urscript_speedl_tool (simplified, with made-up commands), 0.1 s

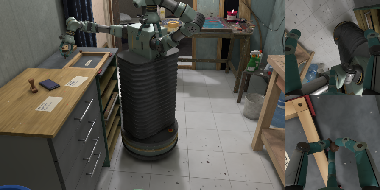R -596 608 1651, -28 88 -38, -60 15 78, 17, tips 0 -15 144, 16 6 145, -16 7 145. L 45 389 1296, 0 100 0, -99 0 16, 142, tips 0 82 147, 71 -41 147, -71 -41 147. Base. Camera 1599, -1 51 86, 100 2 0

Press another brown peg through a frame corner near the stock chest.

right: speedl(in_tool([0.066, -0.144, 0.026, -0.67, -0.17, -0.83]), a=5)
right: rq_move(251)
right: set_thumb([0.000, 0.000, 0.000])
right: set_index([0.000, 0.000, 0.000])
right: set_middle([0.000, 0.000, 0.000])
left: speedl(in_tool([0.000, 0.000, 0.000, 0.00, 0.00, 0.00]), a=5)
left: rq_move(0)
left: set_thumb([0.000, 0.000, 0.000])
left: set_index([0.000, 0.000, 0.000])
left: set_middle([0.000, 0.000, 0.000])
set_base([0.000, 0.000, 0.00])
